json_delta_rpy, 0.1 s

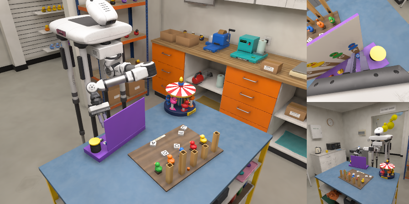R 613 -350 1029, 62 -14 -78, -23 -97 0, 13. Base. Camera 1594 -923 1846, -61 60 -52, 70 71 0

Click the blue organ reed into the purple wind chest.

{"arm": {"position": {"x": 0.3, "y": 0.3, "z": -22.2}, "rotation": {"roll": -0.1, "pitch": 0.1, "yaw": 1.0}, "grip": 0.00}}
